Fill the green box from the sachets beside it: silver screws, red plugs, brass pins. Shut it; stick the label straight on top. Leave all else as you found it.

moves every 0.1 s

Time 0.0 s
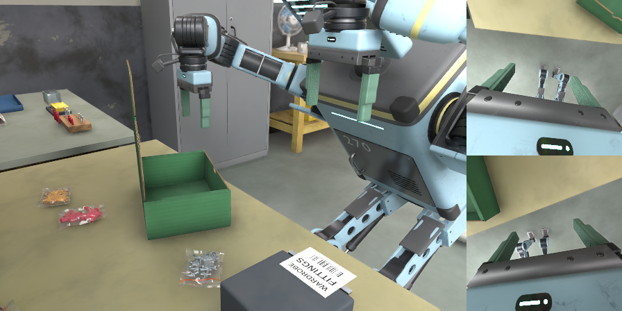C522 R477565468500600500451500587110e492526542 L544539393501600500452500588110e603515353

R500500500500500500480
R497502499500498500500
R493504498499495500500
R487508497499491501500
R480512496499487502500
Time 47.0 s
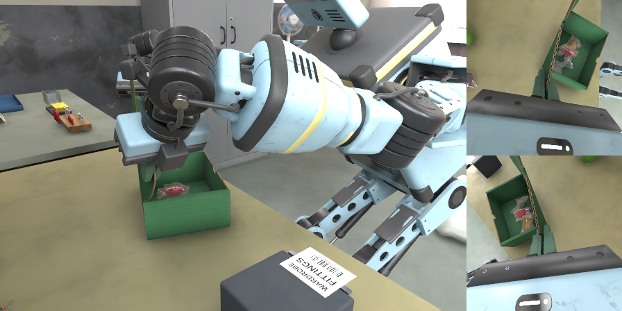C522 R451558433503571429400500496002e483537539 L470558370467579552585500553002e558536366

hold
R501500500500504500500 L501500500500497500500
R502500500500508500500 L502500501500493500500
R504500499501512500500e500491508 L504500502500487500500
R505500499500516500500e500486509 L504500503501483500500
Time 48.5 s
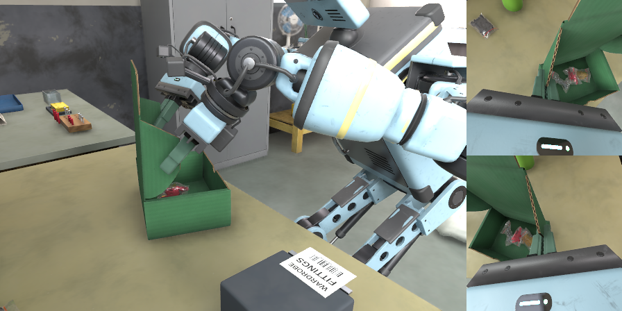C522 R459558430448568448428499570002e486522536 L475558377437577512520502598002e581537352

R506502496498518504500 L503502507500483505500
R506502496498517504500 L503502507500483506500
R506502495497517504500e508494475 L503503508501482506500
R506503495497517504500 L502503508501483506500e497500501
R505503495497518504500 L501503508501483506500
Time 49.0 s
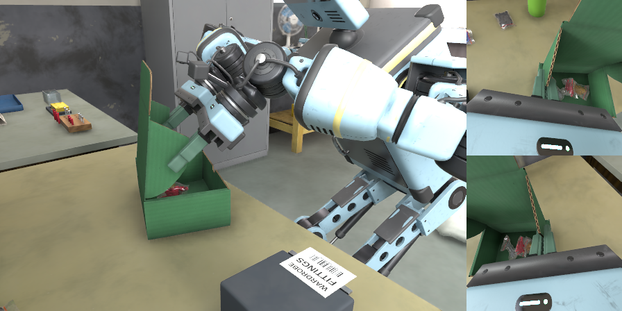C522 R462559427426559468459498591002e489520523 L477559381429569486483502598002e582538352

R505502495496517503500 L501503507502483506500
R505504496495516505500 L501505507502484507500
R505504496495514507500 L502505506501487509500
R505506498495509510500 L504507504499491512500
R506508500495505513500 L506509503497495515500
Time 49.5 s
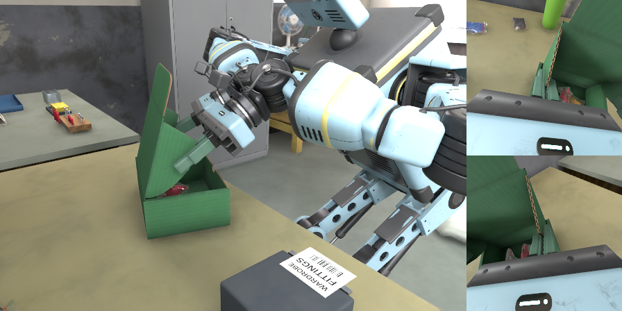C522 R465562426412545482482504598002e494522510 L478562384423555468460496592002e579541353

R506509501496501516500e503504492 L506511501495499516500
R505509502497498516500e502502494 L506511500494502516500
R505509503499494516500 L506511498493505514500
R504509504501493514500 L506510498492507512500e522511494
R502507504501494510500 L505508498493506508500
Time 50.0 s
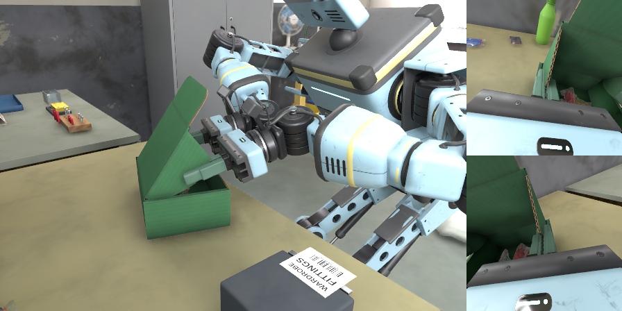C522 R467566427405518474474502596002e495524508 L481566384410530470467497594002e588549350

R501504503501496506500 L503506498495505505500
R500502501501498503500 L502504499
hold
R500500500 L500502500500500500500
hold
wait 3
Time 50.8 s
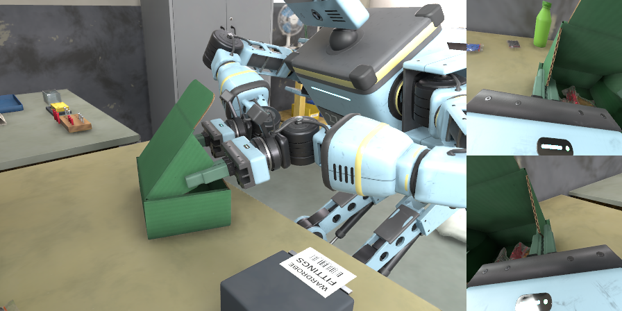C522 R468567428405513470470499595002e494525508 L481567384407524472471501596002e591551349

hold
R499500500
hold
hold
hold
L500502500500500500514
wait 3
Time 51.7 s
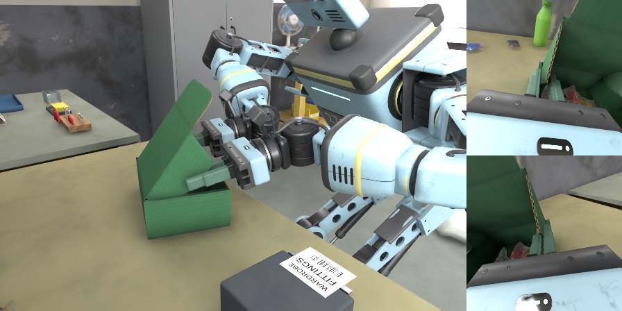C522 R468567428406514470470500595002e494525509 L481567384407524472471501596016e591551349

L502499500
L508498501
L515496504499501499500
L524492506498503497500
L529488506496505495540
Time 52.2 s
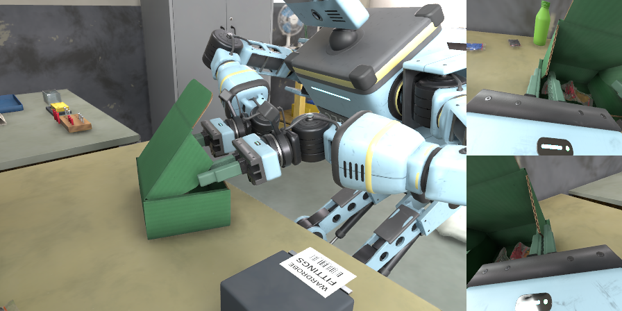C522 R467567428406514470470500595002e494525509 L488565386407526474473503596016e596550348

L527487504494508492540
L521488502493510489531
L516487500492511488500
L514486500492511489500
L513484500492511489500
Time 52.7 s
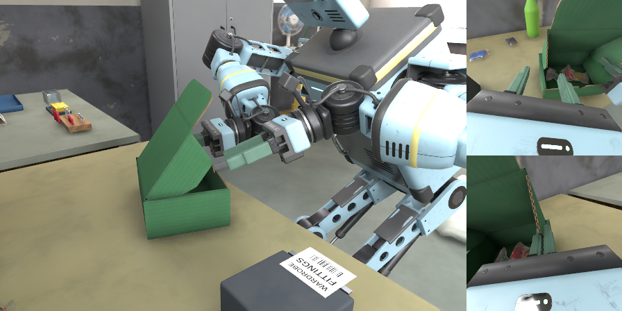C522 R467567428406514470470500595002e494525509 L500558387410540486494519598056e610542347

L512484501492511489500
L511484502492511489500
L510482502492511488500
Re499500499 L508481502492511488500e497484501
L507480504492512488500
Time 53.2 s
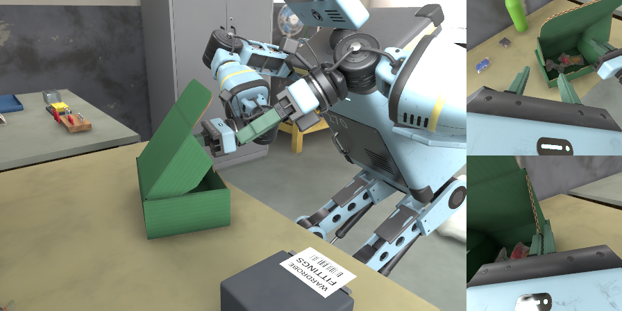C522 R467567428406514470470500595002e494525509 L505548387419558497520533592056e612535347

L505479505492512488500
L502479506492511489500
L500478507492511489500
L498477508492511489500
L495477509491511489500
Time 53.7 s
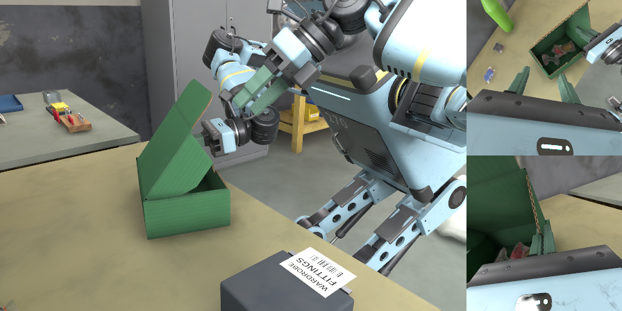C522 R467567428406514470470500595002e494525509 L506536391433574504547538579056e602526349

L492478509491511488500e465482510
L489479510492511488500e462483513
L486479511492511489500
L482480512492511489500
L480483513492511489500
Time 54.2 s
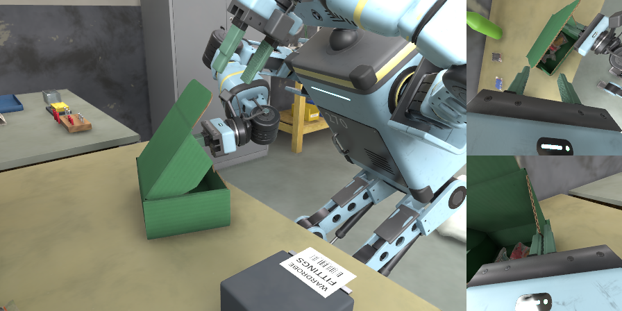C522 R467567428406514470470499595002e494525509 L500524397452588504571536560056e581514357

L477486515491511489500
L473490515491511489500
L469498516491511490500
L469508515492510490500e467489534
L474520512493509491500e473494528
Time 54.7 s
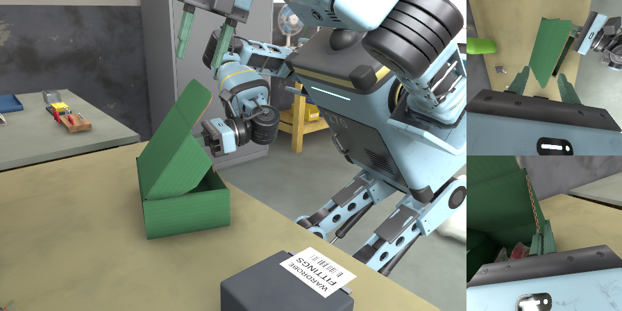C522 R467567428406514470470499595002e494525509 L485521405473596497589526537056e560505375

L481528509494507493500e483504516
L490532504497504496500e490511503
L497532502e498512493
L501533501500500500500e502515488
L499538500
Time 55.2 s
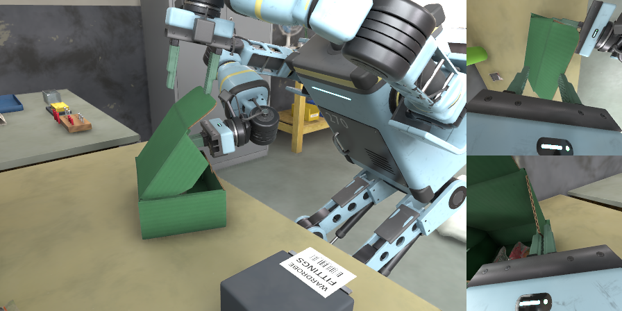C522 R467567428405513472471498596002e494525508 L482535408481598494594520529058e555509377

L493540499
L490536498
L490528497499499503500
L488523496500499503483
L489517496
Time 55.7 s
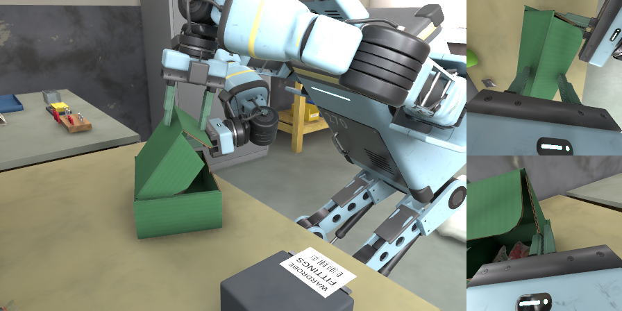C522 R466567428405513473472498596002e494525508 L478550407480598494593521529050e554517374

L493514497
hold
hold
hold
hold
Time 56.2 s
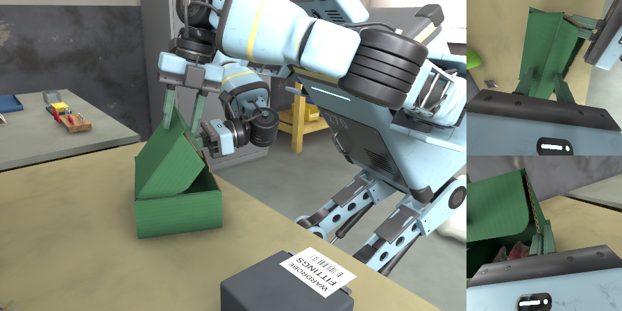C522 R467568428405512473472498596002e495525508 L476552407478597493593523529041e554518374

hold
hold
L497511498500503499500
R504498497499498499511 L494512497499507500500
hold
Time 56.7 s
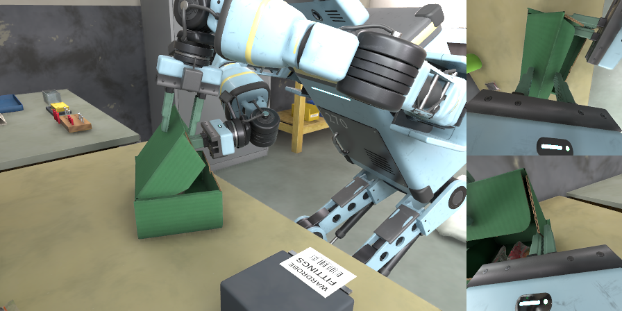C522 R467568428405512473472498596005e495525507 L475553407478597494594523524040e553519374

L498505498500501500500
hold
R500501500
R508500502
R517498505e501496499
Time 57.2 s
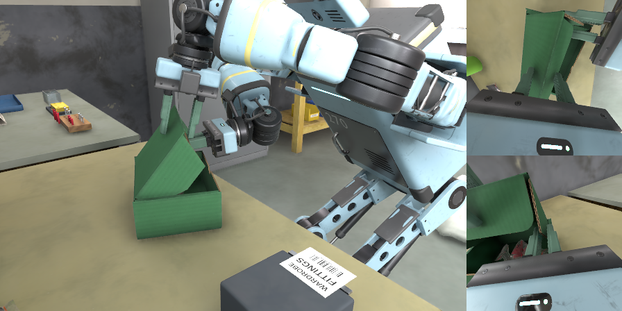C522 R469567428405513471470499596013e495525508 L475554407478597495595522523041e553519374

R529496511e504493498
R537495517e503492498 L499504499500500501500e503498498
R530493525e499491506 L500506499499500503500
R518493532e495491514 L502508499499500505500
R506495530e493492518 L503511499498499509500
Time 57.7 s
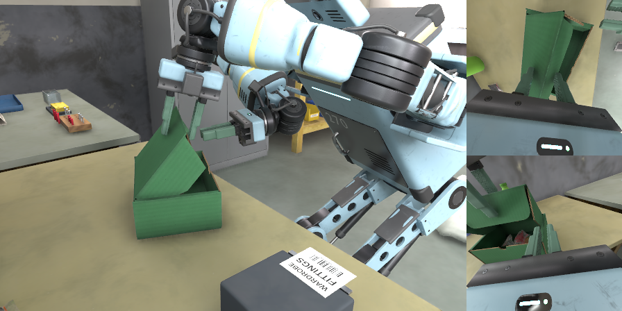C522 R485564440405513470470499595013e495520510 L476555407474596494594526522041e555519373

R499496523 L504514500497499513500
R498498512 L505515500497500515500
L505516500497500515500
L505517499497500514500
L504518500497500514500
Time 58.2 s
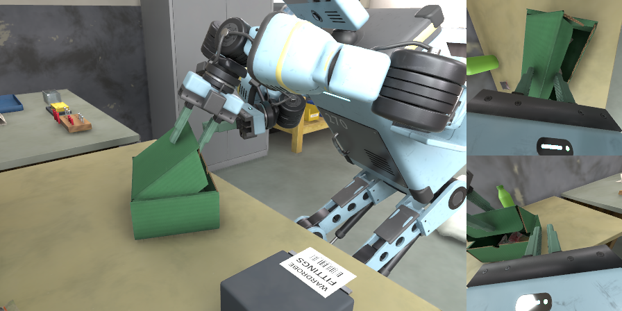C522 R485562446405512471470499595013e493519515 L479561407450585488583552520041e564524363

L503517500497500514500
L502517500497500513500
L501514500498500510500
L501510500499500506500e504505497
L501506499500500503500e504500498
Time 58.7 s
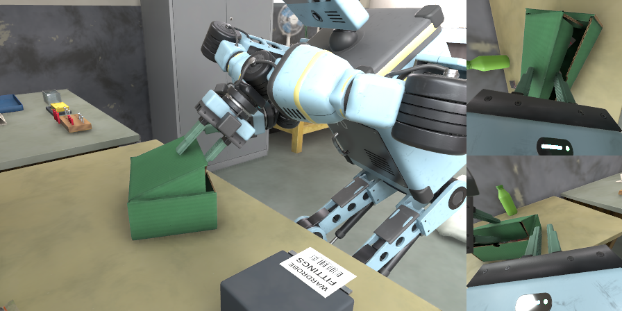C522 R484562446405513471470499596013e493519514 L480567408433572484571569516041e568529359

Le502500499
hold
hold
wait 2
L500501499
hold
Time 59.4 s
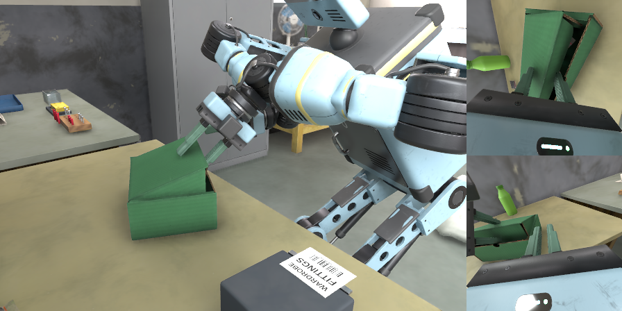C522 R484562446405513471470499596013e493519514 L480568408432571484569570516042e569529359

R499500500500499499504 L500501499500500499503
R496498498501497499500 L500502499501500495500
R492496496502495498500 L499502500503500490505
R487493493504492496500 L500502500504500485500
R483490490505488494500 L501502501504500483509
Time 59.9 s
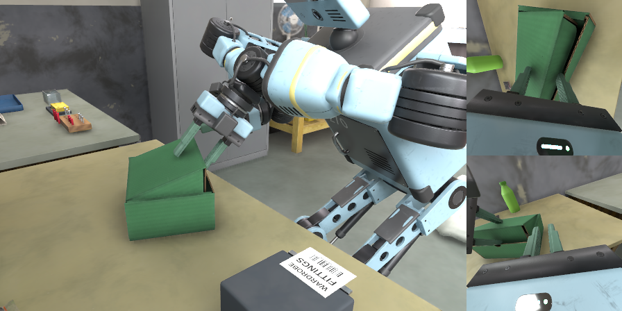C522 R481561444408517464463497593017e492516520 L480568407442581486579559518051e567528361

R482489489506486494500 L504504502504500483500
R483489488507486494500e497485532 L507507502504500485503
R484490487506485493500 L508515502503500489500
R485491487506485493500 L507522502
R486493487506486493500e497500522 L505523501
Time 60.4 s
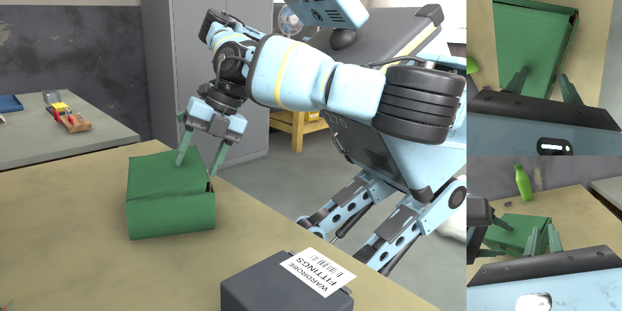C522 R472555437424533444439493579017e490510537 L483574408461592491589540521062e563528363

R488493486506486494500e496505518 L503520501
R489496485506485494500e495509515 L502513500
R489499484507485493500e498504507
R491503484507486493500 L504502499e501496500
R494504483506486494500 L507493498501499497477
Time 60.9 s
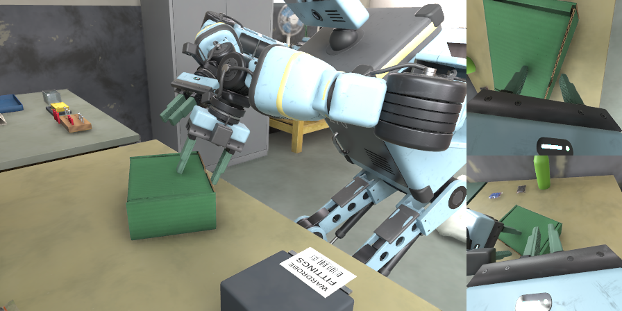C522 R466553429446549432419493559017e488511542 L484577408460591491589541520063e564529362

R498508484506485494500 L512483489500499500500
R501510486506486494500 L518476478499498503500
R501509489505489495500 L524481467498497505500
R501507493503493497500 L526492460498497507500
R501504496501496498500 L528498457498496508500e552506478
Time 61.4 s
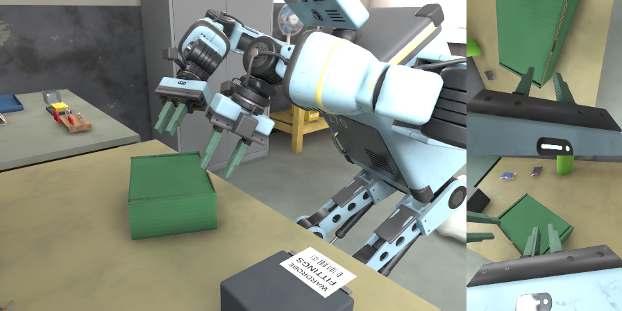C522 R465557423467560427408497540017e489511538 L493568397456589487586546523040e579528354

L530499457497496509500
L531499458496496510500
L532501459496495510500
L533501459497495510500
L534501459497495511500
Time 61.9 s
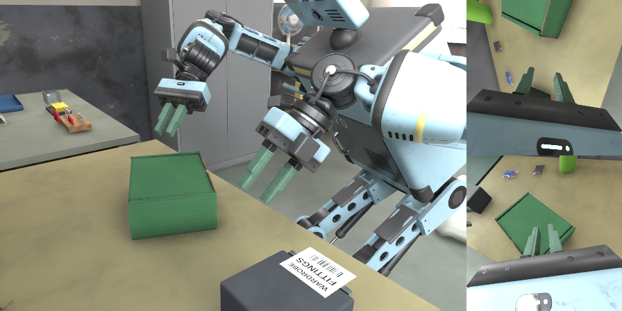C522 R465558422469560426407498538017e489511538 L512568371440577477572564526040e612536347

L534501460496495512500
L534501461495494512500
L534502461495494513500
Re500500501 L534502461496494513500e560516523
L535502462496494514500
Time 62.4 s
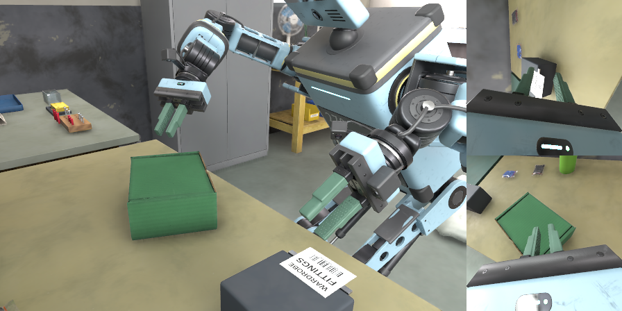C522 R465558422469560426407498538017e489511538 L531569350427558465552581527040e646544355

L534501464495494514500
L528501472496495511500
R500500500 L519501481498496507500
L509501490499498504500
L502500497
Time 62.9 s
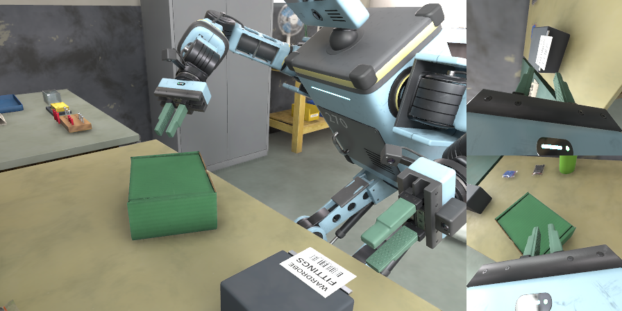C522 R465558422469560427407498538017e489511538 L543569337421542456534591525040e664548366

L500500499
hold
hold
L496502498
L492503495e491502494
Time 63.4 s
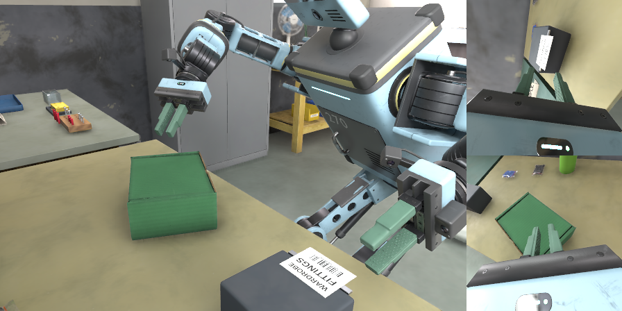C522 R466558422469560427407498538017e489511538 L542570336421542456534591525040e663548366

Re502496499 L486505491e486502490
L481507488
L483506489
L489505493
L495502496
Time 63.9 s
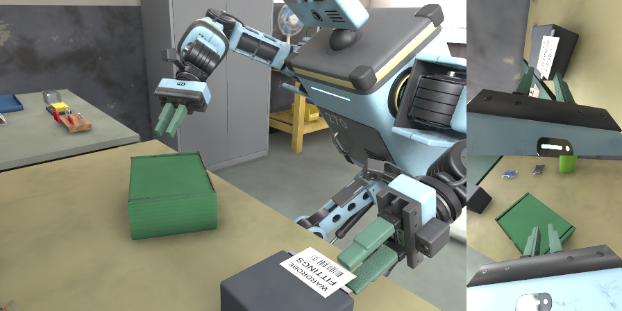C522 R465558422469560427407498538017e489510538 L535573331421542456534591525040e656548360

L499501499
hold
L500500500500500500460
L500500500
hold
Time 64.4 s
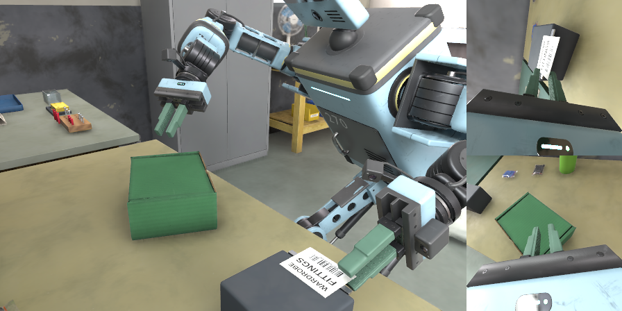C522 R465558422469560427407498538017e489510538 L535573331421542456534591525019e655548360

hold
hold
hold
hold
L499501499498500498500
L499500499496500496500
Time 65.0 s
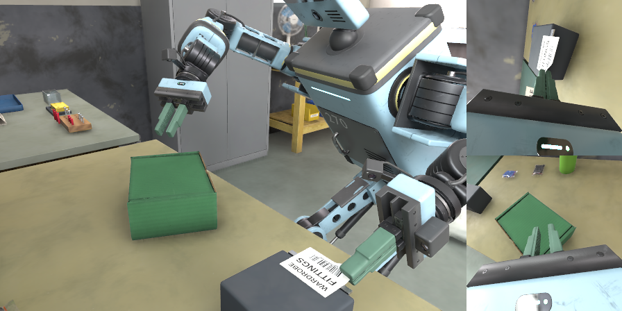C522 R466558422469560427407498538017e489510538 L535572331421542455535591524000e655548360

L498499500493500494500
L498499500490500493500
L498498500488500492500
L498498500488500491500
L498498500491500493500
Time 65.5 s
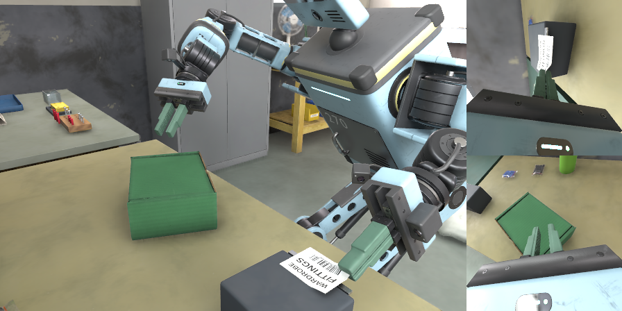C522 R466558422469560427407498538017e489510538 L535571331427544447547588508000e652546358

L498499500494500495500
hold
L499499500
L500494501499500500500
L502487503
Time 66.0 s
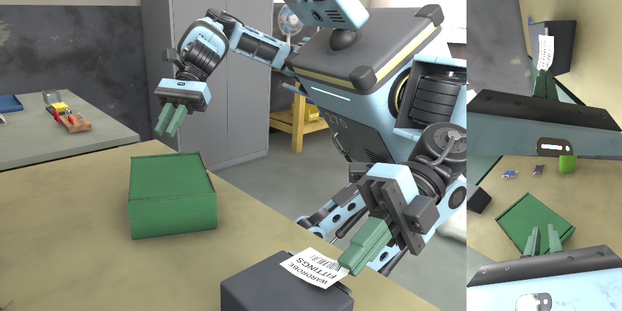C522 R465558422469560427407498538017e489510538 L534569331429544445551586503000e651545357

L502479508501501501500e502503503
L498473514502503502500e500504500
L485479523504507503500
L471490531506510504500
L463497535507511504500
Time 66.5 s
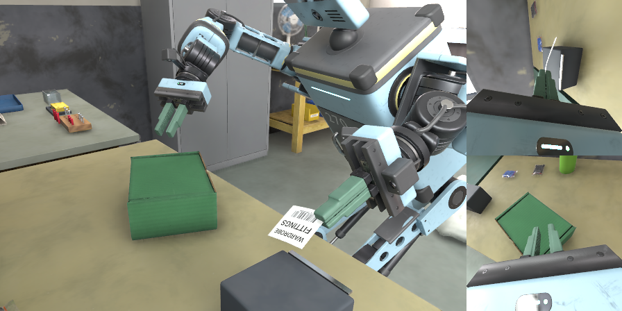C522 R465558422469560427407498538017e489510538 L526560343421544457547588504000e647545355

L460499537508511504500
L461500538507511504500
L462500539506510504500
L463500539505509504500
L463501538505508503500
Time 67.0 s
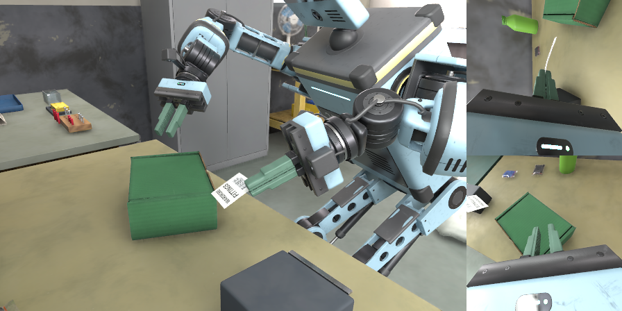C522 R465558422469560427407498538017e489510538 L505560364412542478541591506000e627541348

L464501538504507502500e456491494
L464501540504506502500e454491497
L465501540503504502500e451493500
L466502539502503502500
L466502539502503502500
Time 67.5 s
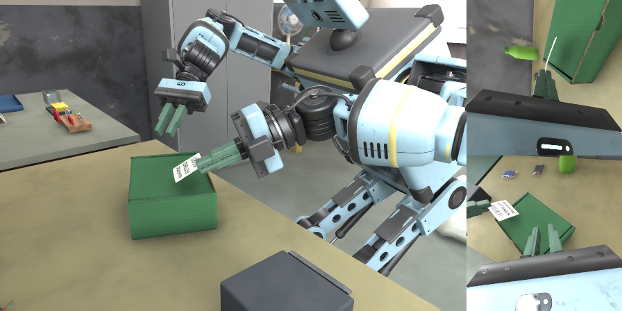C522 R465558422469560427407498538017e489510538 L485561386409539488539592508000e601537347

L469502537502503501500
L476502530
L484501521e475497507
L492500510
hold
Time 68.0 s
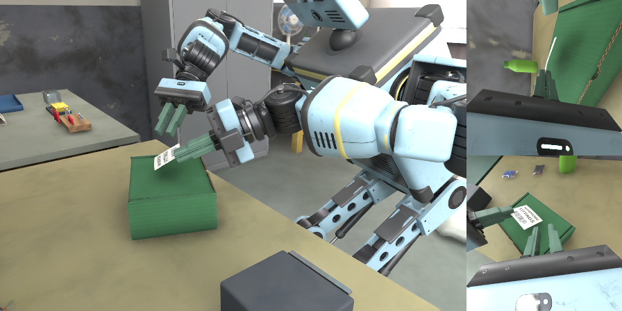C522 R465558422469560427407498538017e489510538 L475562398408539490538592509000e583536351

L500501500500501500500
hold
hold
R501501496 L500504500501500499500
R502502491 L500509501501499497500
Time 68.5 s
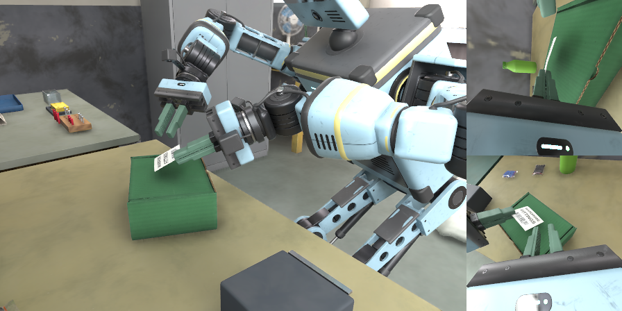C522 R466558421469560427407498538017e489510537 L475563398409540491539591509000e583537351

R503503485 L500515502501499494500
R504504480 L501518503502500493500
R504506478 L501516503502500494500
R504508479 L500511502501500495500
R503512485 L500506501
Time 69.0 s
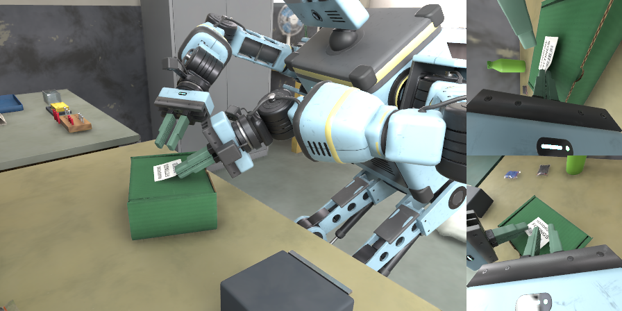C522 R468562410469560427407498538017e490514527 L476570399414550492549587512000e580537352

R502517491e500508490
R501520496e499508494
R501520499e498509496
R500517501
R500510500
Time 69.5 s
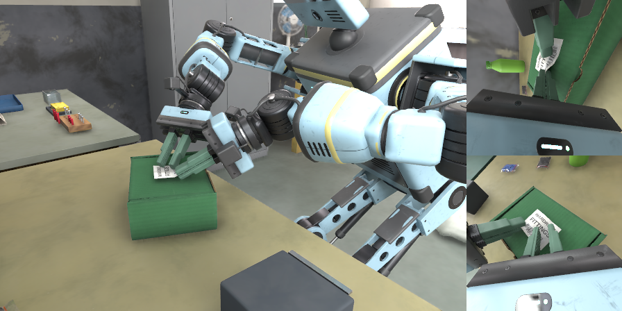C522 R468570409469560426407498538017e489518524 L476571400414550492549586511000e580537352

R500508500
hold
hold
R500507500502500500500
L500500500500500500514
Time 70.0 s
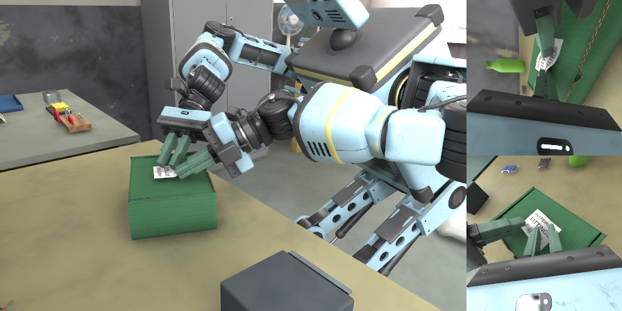C522 R468570409469559426407498538017e489519524 L476571400414550492549587511000e580537352

hold
hold
hold
L504502501
R499506500 L508500501
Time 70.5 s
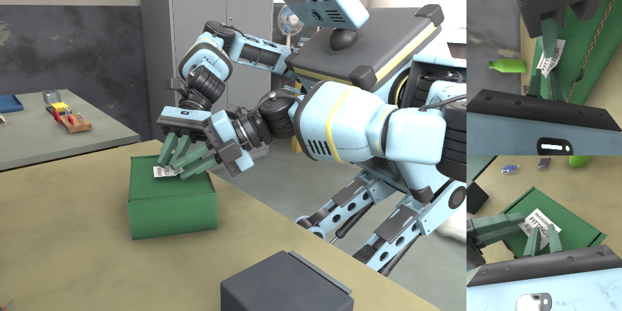C522 R468570409469559426407498538017e489519524 L476569400413549491548587511013e580537352

R499505500 L515495499
L521488496
L524480490500500500540e526490493
L525474482500500500540e534488492
R500501499 L525471475500500500540e539491492
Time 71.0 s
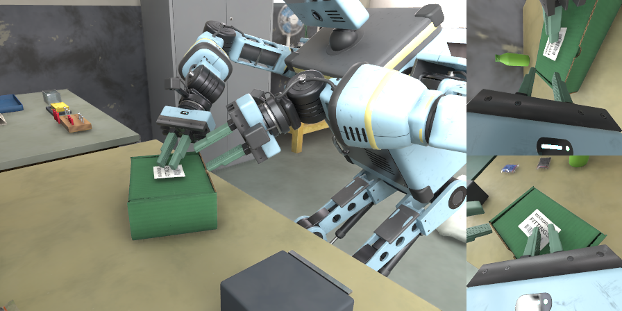C522 R468570409469560426407498538017e489519524 L489559394413549491548587511041e593534349

R501493497e501499498 L524471473501500500536e540494494
R502489491e505493493 L520476476
R503493485 L515482482
R504502485 L509489490
R502512493 L503496496
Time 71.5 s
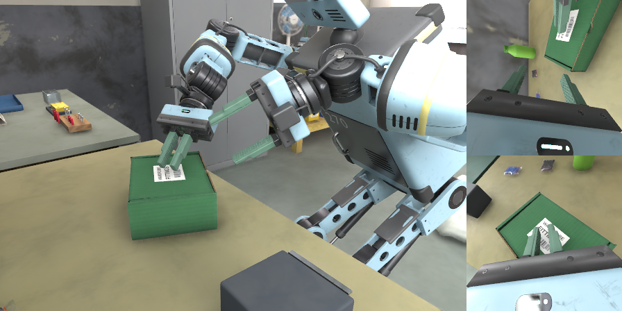C522 R470569403469560427407498538017e492518519 L497549384413549492548587512070e609532347

R499513499
R500507500
R501501499
R501493497 L499501499
R502489491
